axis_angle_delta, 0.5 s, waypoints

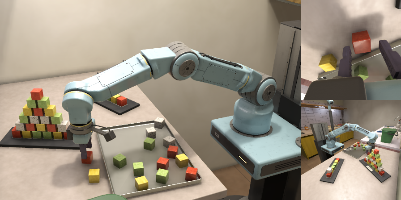R 743 78 922, 0 -1 -100, -45 -89 0, 47. Base. Camera 865 959 1543, -32 -83 -45, -93 36 0

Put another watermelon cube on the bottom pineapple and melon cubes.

position: -0.1 -0.3 -1.2
